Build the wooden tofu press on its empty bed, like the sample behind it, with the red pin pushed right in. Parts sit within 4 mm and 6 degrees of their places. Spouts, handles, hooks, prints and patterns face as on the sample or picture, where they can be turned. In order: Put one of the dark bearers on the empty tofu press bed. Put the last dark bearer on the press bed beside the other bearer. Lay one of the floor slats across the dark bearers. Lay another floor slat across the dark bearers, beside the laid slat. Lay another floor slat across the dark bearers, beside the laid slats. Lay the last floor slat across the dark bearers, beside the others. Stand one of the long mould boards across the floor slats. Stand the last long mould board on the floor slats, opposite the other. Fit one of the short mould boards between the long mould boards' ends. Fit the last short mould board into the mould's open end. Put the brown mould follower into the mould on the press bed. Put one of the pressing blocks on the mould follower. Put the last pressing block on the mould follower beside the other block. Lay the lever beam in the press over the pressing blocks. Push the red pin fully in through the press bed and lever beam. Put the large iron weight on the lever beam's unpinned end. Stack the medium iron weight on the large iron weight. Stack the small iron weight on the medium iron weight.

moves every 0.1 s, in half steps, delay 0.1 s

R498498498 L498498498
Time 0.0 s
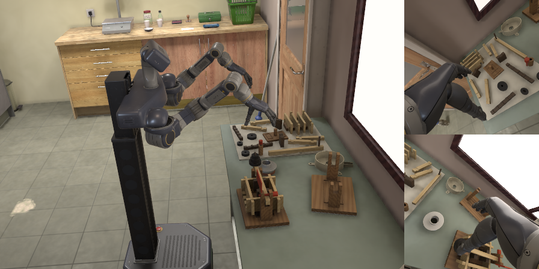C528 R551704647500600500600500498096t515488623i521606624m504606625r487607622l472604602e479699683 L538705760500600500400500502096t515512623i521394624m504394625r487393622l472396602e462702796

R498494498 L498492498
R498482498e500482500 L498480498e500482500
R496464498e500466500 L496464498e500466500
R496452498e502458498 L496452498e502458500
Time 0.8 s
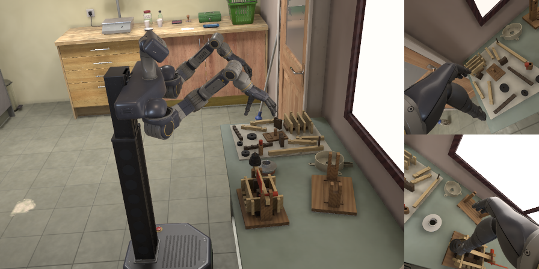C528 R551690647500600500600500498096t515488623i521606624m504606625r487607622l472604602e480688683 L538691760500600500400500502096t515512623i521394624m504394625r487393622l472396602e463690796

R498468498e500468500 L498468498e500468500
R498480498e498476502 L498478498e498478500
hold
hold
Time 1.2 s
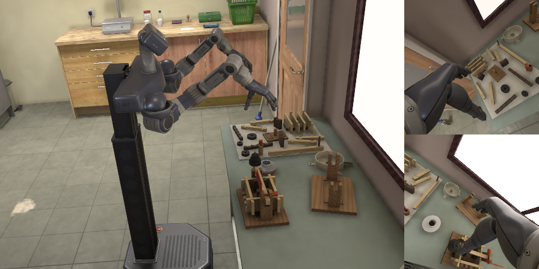C528 R551685647500600500600500498096t515488623i521606624m504606625r487607622l472604602e480680683 L538685760500600500400500502096t515512623i521394624m504394625r487393622l472396602e462683796

hold
hold
R496498496
R484500476500504500500
R465506441500510500500
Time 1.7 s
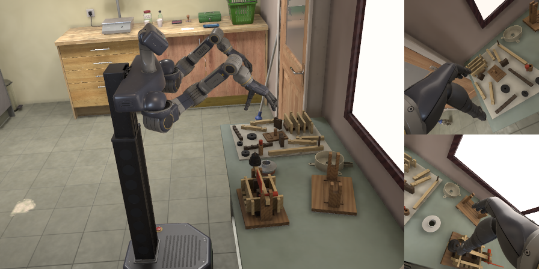C528 R551685647500600500600500498096t515488623i521606624m504606625r487607622l472604602e479680683 L538686760500600500400500502096t515512623i521394624m504394625r487393622l472396602e462683796

R453510416500514500500
R450512409500516500500e515498491 L496498496
R450512409500516500500e506472497
R450512409500516500500e513470493
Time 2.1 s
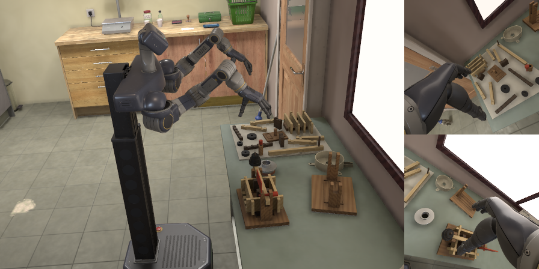C528 R542687631500600500599500488096t515488623i521606624m504606625r487607622l472604602e482681682 L538685760500600500400500502096t515512623i521394624m504394625r487393622l472396602e462683796

R450512411500516500500e528482482
R450512411500516500500e536486475
R450512411500516500500e543486468
R450512409500516502500e548480460
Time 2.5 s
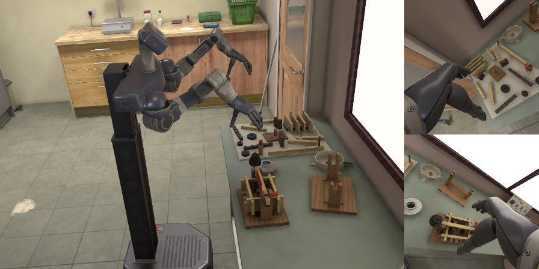C528 R531690612501600500597499476096t515488623i521606624m504606625r487607622l472604602e487676678 L538686760500600500400500502096t515512623i521394624m504394625r487393622l472396602e462683796

R450510409500516500500e550476454
R450510411498516500500e549476448
R450510411498516500500e550474440
R450512411500516500500e550472430
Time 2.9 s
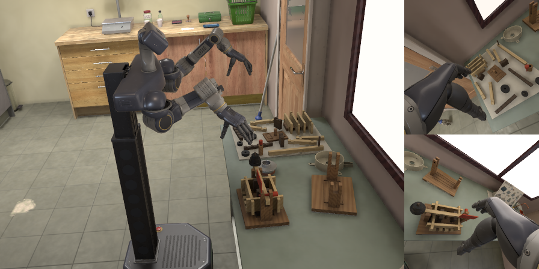C528 R520692592501600500593499464096t515488623i521606624m504606625r487607622l472604602e498670668 L538685760500600500400500502096t515512623i521394624m504394625r487393622l472396602e462683796

R450512411500516500500e547470424
R450512409500516502500e544472418
R450512409500516500500e540474411
R450512411500516500500e532476407
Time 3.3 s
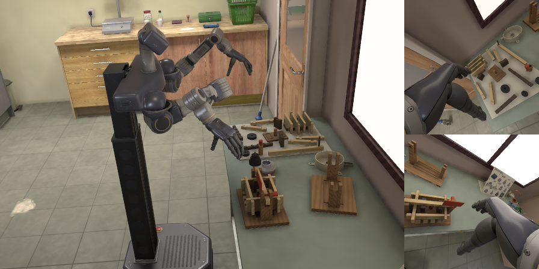C528 R509695573500600500588500453096t515488623i521606624m504606625r487607622l472604602e509663650 L538686760500600500400500502096t515512623i521394624m504394625r487393622l472396602e462683796

R462508432498512500500e520486432
R481504468498506500500e507496470
R495500493
hold
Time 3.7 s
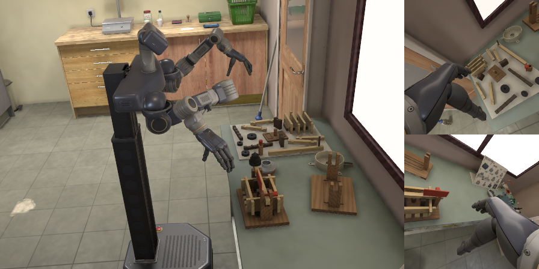C528 R501697559501600500584500445096t515488623i521606624m504606625r487607622l472604602e513659635 L538685759500600500400500502096t515512623i521394624m504394625r487393622l472396602e462683796

hold
hold
hold
R496500496
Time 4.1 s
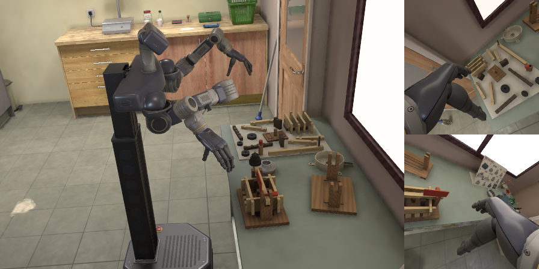C528 R501697559500600500584500445096t515488623i521606624m504606625r487607622l472604602e513659635 L538686760500600500400500502096t515512623i521394624m504394625r487393622l472396602e462683796

hold
hold
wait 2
Li501500500r500508501l500501501
Li502500500m501500500r500538496l502520507
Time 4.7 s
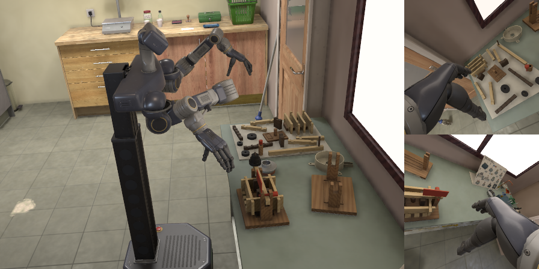C528 R501697559500600500584500445096t515488623i521606624m504606625r487607622l472604602e513659635 L538686760500600500400500502096t515512623i521394624m504394625r487393622l472396602e462683796

Li502500500m502500500r502563471l505552498
Lr502554450l507563471
Lr502527451l505542452
Li501500500r501505472
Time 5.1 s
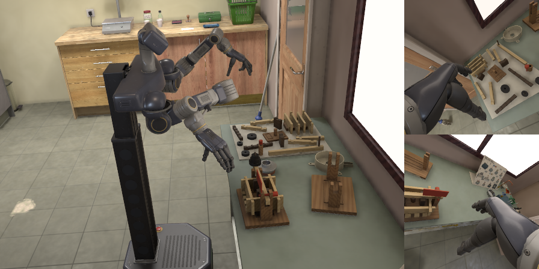C528 R501697559500600500584500445096t515488623i521606624m504606625r487607622l472604602e513659635 L538686760500600500400500502096t515512623i523394624m506394625r489455595l477448600e462683796

Ll500500484
Ll501500498
Lr500500499l501500498 B502497497
B508489489
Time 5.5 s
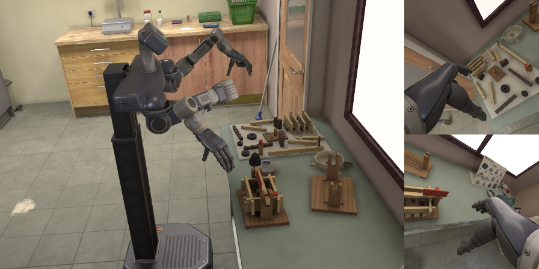C528 R501697559500600500584500445096t515488623i521606624m504606625r487607622l472604602e513659635 L538686760500600500400500502096t515512623i524395624m506394625r490460567l479462562e462683796

B516478477
B523466465
Ll500499499 B528457457
B531453452
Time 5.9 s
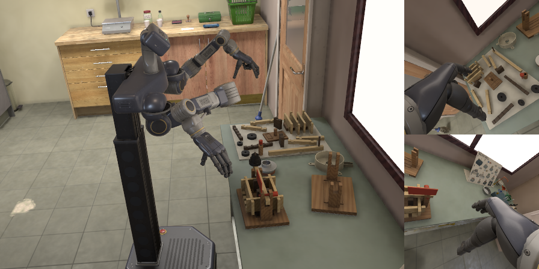C528 R499697546500600499580499440096t515488623i521606624m504606625r487607622l472604602e517659619 L549686744500600499400500509096t515512623i524395624m506394625r490460566l479462561e477682784

B532452451
B530453453
B527458458
B522467465
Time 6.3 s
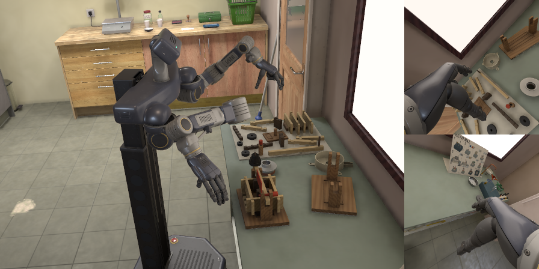C528 R494698512500600500570500428096t515488623i521606624m504606625r487607622l472604602e521659584 L572686700500600500403499524096t515512623i524395624m506394625r490460566l479461560e505683753

B516477475
B508488487
hold
hold
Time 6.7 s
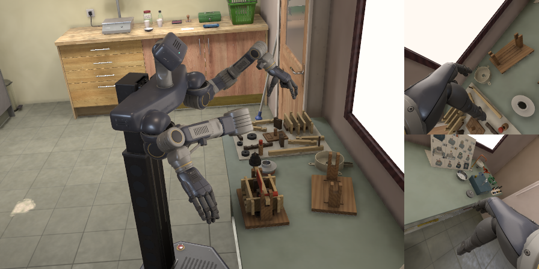C528 R487698495500600500564500423096t515488623i521606624m504606625r487607622l472604602e520659565 L581685676500600501405499531096t515512623i524395624m506394625r490460566l479461560e518683735

hold
hold
hold
hold
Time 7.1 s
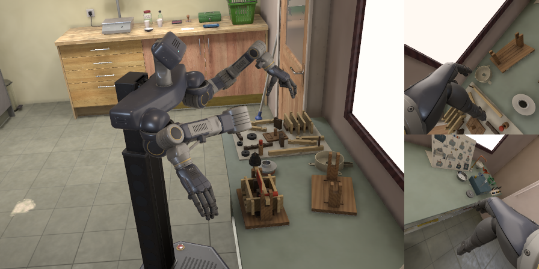C528 R487697498500600499564499423096t515488623i521606624m504606625r487607622l472604602e520659566 L580686679500600500405500531096t515512623i524395624m506394625r490460566l479461560e518683735

hold
hold
hold
L494500503t500499500i500501500m500501500
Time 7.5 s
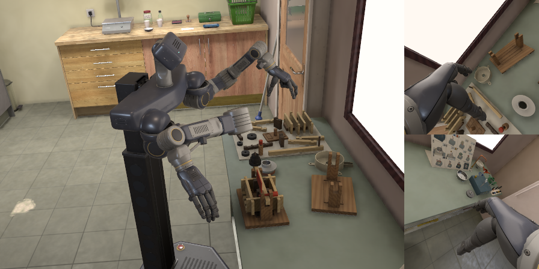C528 R487697497500600500564500423096t515488623i521606624m504606625r487607622l472604602e520659566 L581685678500600500405500531096t515512623i524395624m506394625r490460566l479461560e518683735

L482510524499500494500t500491501i500512501m500509500
L463520551499500488500t500488501i500515501m500512500
L449524574498500480500t500486501i500513500m500512500
L442528583496498476500t500489500i500512500m500512500
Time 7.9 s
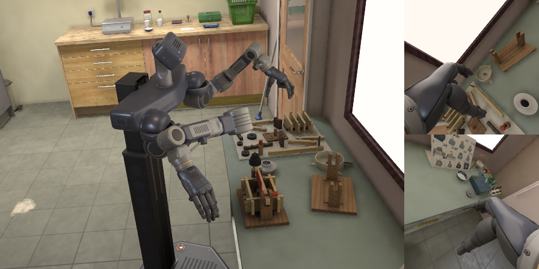C528 R487697497500600500564500423096t515488623i521606624m504606625r487607622l472604602e520659566 L577688684504600499405504531086t515505624i524405625m506401625r490460566l479461560e511689738

L446538584496498476500t500489500i500512500m500512500
L453548582496498478500t500487500i500513500m500512500e415622462
L459556579496498482500t500487500i500512500m500512500e448634431
L465564575497496484500t500489500i500511500m500512500e474626411
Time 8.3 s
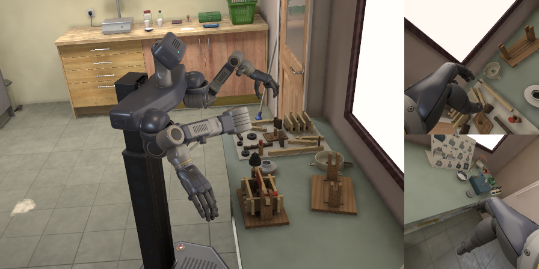C528 R487697497500600500564499423096t515488623i521606624m504606625r487607622l472604602e520659566 L567696703523597496407523529057t515490624i524420625m506416625r490460566l479461560e489713736

L469568574497494486500t500490500i500505500m500511500e488608405
L470570572497492490500t500498500i500503500m500505500e500584408
L472572570496492496500t500497500i500501500m500504500e507562418
L474574570496490498500i500502500e514544431
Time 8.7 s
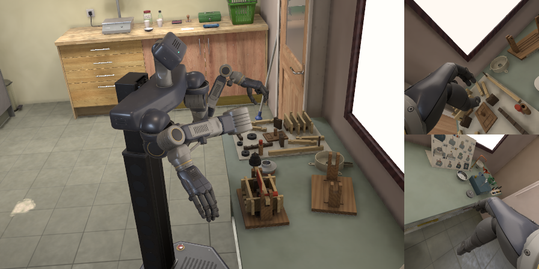C528 R487697497500600500564500423096t515488623i521606624m504606625r487607622l472604602e521659566 L560711720534594494409535524034t515478625i524430625m506429625r490460566l479461560e485738715

L474574570498488502500t501487497i499507499m500507498r500499498l500500498e515530445
L474574568497488506500t500497500i500502500m500502500r500499500l500501500e512518461
L472572566497486510500i500499500m500499500e506512474
L468572565497484514500t499505501r500500501l500500501e501508486
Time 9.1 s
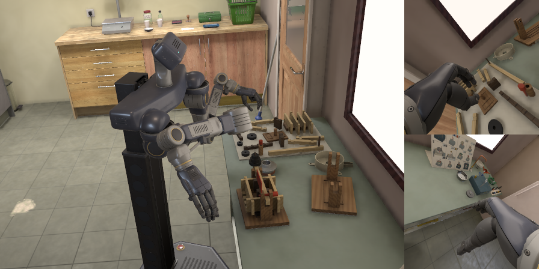C528 R487697497500600500564500423096t515488623i521606624m504606625r487607622l472604602e521659566 L555728736534594494407535515021t516471623i523435625m506434624r490459565l479461559e487745703

L464570565499482516500e505504490
L460568565500480518500t500501500i500499500e503502494
L454566560500480522500e498500498
L447564557500478524500e504500498
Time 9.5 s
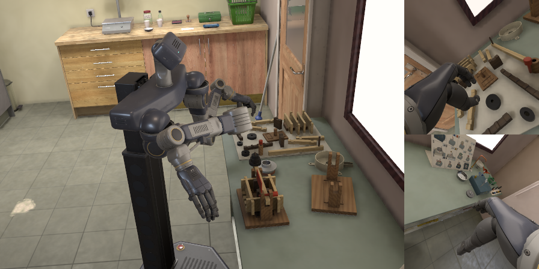C528 R487697497500600500564500423096t515488623i521606624m504606625r487607622l472604602e520659566 L548745750524597496403524502029t515475624i524432625m506431625r490459566l478461560e488746700

L447560555502478524500e506500497
L450560548504478524500e509502495
L463554533504482518500e507504491
L480546516503490512500
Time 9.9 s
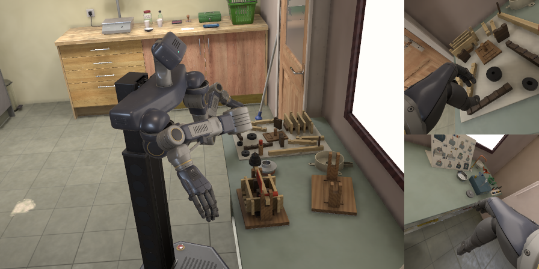C528 R487697497500600500564500423096t515488623i521606624m504606625r487607622l472604602e521659566 L536759763506600499401505485029t515475624i524431625m506431625r490459566l478461560e489746700

L491526507501496506500
hold
hold
hold
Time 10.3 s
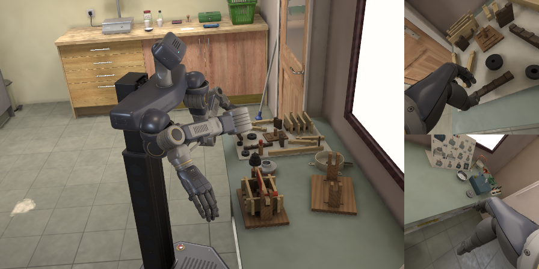C528 R487697497500600500564500423096t515488623i521606624m504606625r487607622l472604602e521659566 L533766766500600500402500481029t515475624i524431625m506431625r490459566l478461560e489747698

hold
L498498498
L498496498
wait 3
L498508498500498500500
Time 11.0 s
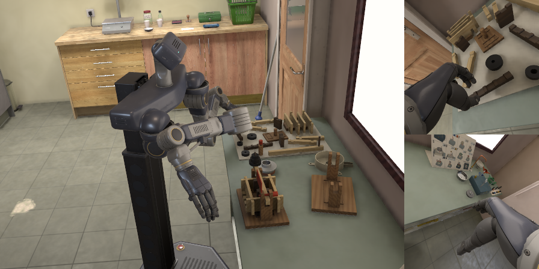C528 R487697497500600500564500423096t515488623i521606624m504606625r487607622l472604602e521659566 L533765765500600500402500481029t515475624i524431625m506431625r490459566l478461560e489747698

L498518498
L498528498
L498534500
L496532500
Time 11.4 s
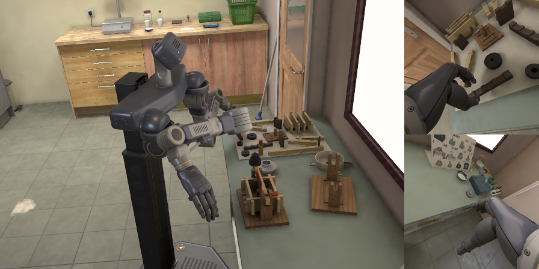C528 R487697497500600500564500423096t515488623i521606624m504606625r487607622l472604602e521659566 L533769765500600500402500480029t515475624i524431625m506431625r490459566l478461560e489748696

L496526498
L498514498
hold
hold
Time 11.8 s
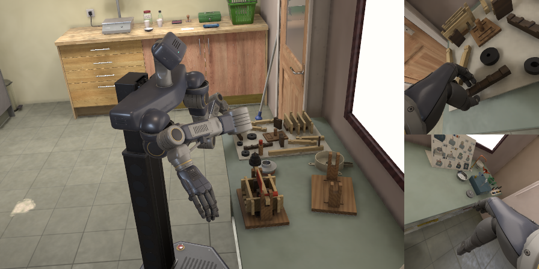C528 R487697497500600500564500423096t515488623i521606624m504606625r487607622l472604602e521659566 L533775765500600500402500480029t515475624i524431625m506431625r490459566l478461560e488749694

L498498500t500496500i500504500m500504500
Lt500495500
Lt500495500i500505500m500504500
Lt500496500i500505500m500505500
Lt500496500i500505500
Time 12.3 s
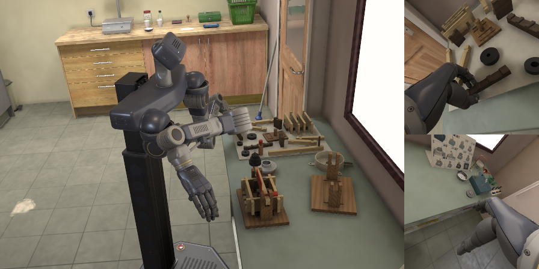C528 R487697497500600500564500423096t515488623i521606624m504606625r487607622l472604602e521659566 L533775765500600500402500480021t515471624i524435625m506435625r490459566l478461560e488749694

Lt500496500i500505500m500505500
Lt500501500i500505500m500505500
Lt500497499i500502499m500501499
Lt501489497i499504498m500503498r500500498l501500498
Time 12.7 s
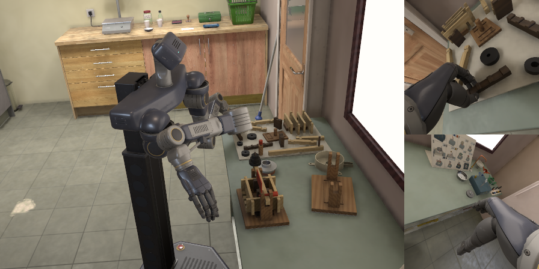C528 R487697497500600500564500423096t515488623i521606624m504606625r487607622l472604602e521659566 L533775765500600500402500480015t515469625i524440626m506439626r490459566l478461560e488749694

Lt502480493i498506497m500505496r500500497
L498498500t502479493i498508497m500508496l501499497
L498490500i498510497r500500497
L498478500t502482494m500509497r500500497l501500498
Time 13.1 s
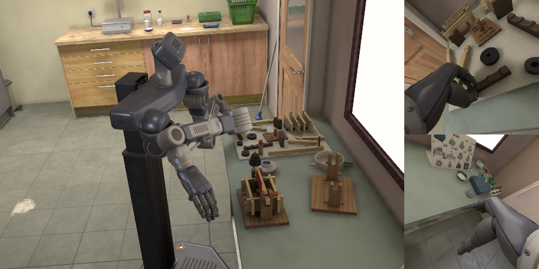C528 R487697497500600500564500423096t515488623i521606624m504606625r487607622l472604602e521659566 L533775765500600500402500480012t515466624i523439625m506439625r490459564l479461557e488749694

L498460500l500500498
L498450500r500500497l500500498
L498466500
Lm499509496r500499497l500499498
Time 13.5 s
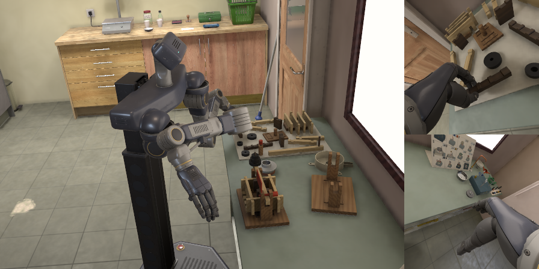C528 R487697497500600500564500423096t515488623i521606624m504606625r487607622l472604602e521659566 L533768765500600500402500480012t515467624i523440625m507439625r490460561l479460555e489748697

hold
hold
L512472483r500499498l500499498
L529446466
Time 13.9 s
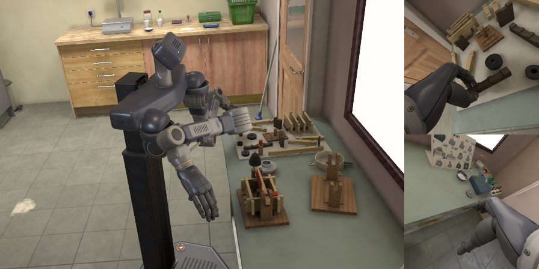C528 R487697497500600500564500423096t515488623i521606624m504606625r487607622l472604602e521659566 L533766765500600500402500480012t515467624i523440625m507440625r490459558l478459553e489747697

L547444448498504500500
L558454433496506498500r499499499
L565462425496506498500
L567468424496508498500
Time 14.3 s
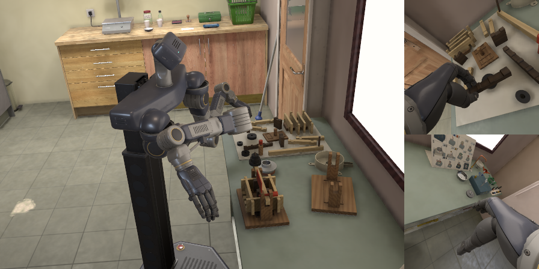C528 R487697497500600500564500423096t515488623i521606624m504606625r487607622l472604602e521659566 L545755752501600499402500482012t515467624i523440625m507440625r490458556l478458551e492747696

L567474424496508498500
L565476421496508500500
L563474419496508500500
L563474419496508498500
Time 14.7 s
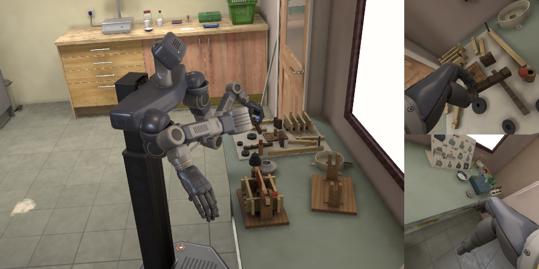C528 R487697497500600500564500423096t515488623i521606624m504606625r487607622l472604602e521659566 L560749735501600496401500489012t515467624i523440625m507440625r489457556l478458551e496748693

L561476419498508498500e516496497
L560476417498508498500e518494500
L558474417496506498500
L558474417496506498500
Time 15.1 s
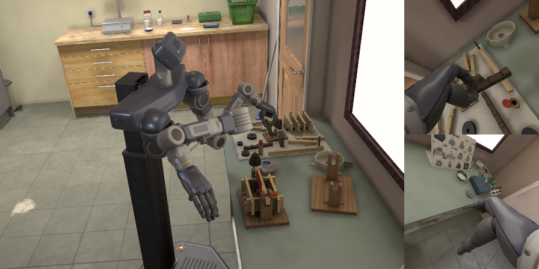C528 R487697497500600500564500423096t515488623i521606624m504606625r487607622l472604602e521659566 L574744716501600494400501494012t515467624i523440625m507440625r489457556l478458551e500747692

L558476415498508498500
L558476415498508498500
L558476415498506498500
L556476415498506498500
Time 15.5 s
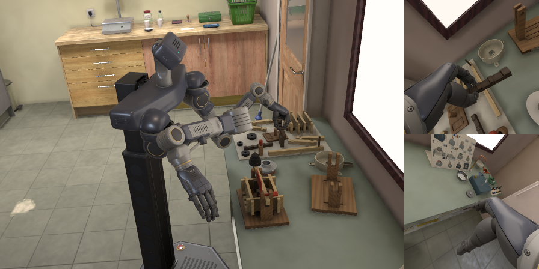C528 R487697497500600500564500423096t515488623i521606624m504606625r487607622l472604602e521659566 L587738697502600493400502500012t515467624i523440625m507440625r489457556l478458551e508744692

L554478414498508498500
L554478412498508498500
L554478412498506498500
L554478412498506498500
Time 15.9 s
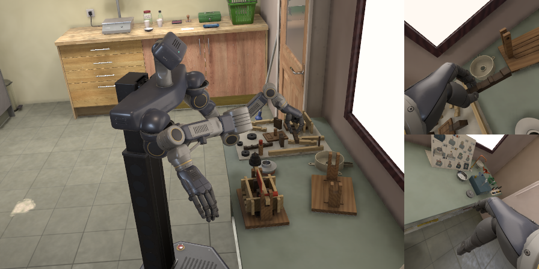C528 R487697497500600500564500423096t515488623i521606624m504606625r487607622l472604602e520659566 L600734677502600491400503505012t515467624i523440625m507440625r489457556l478458551e518740689

L554480410498506498500
L552484410500506500500e550466480
L552486410500506498500
L550486410500506498500
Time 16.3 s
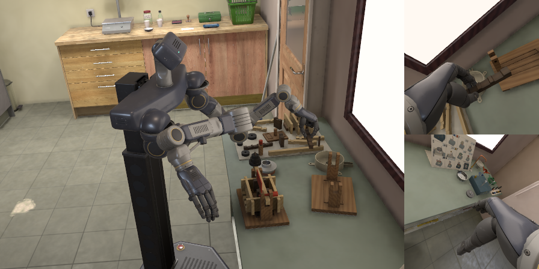C528 R487697497500600500564500423096t515488623i521606624m504606625r487607622l472604602e520659566 L612730657502600491401502510012t515467624i523440625m507440625r489457556l478458551e529733685

L548488408500506498500
L549492406498506498500
L547496406498506500500
L546502408500506500500
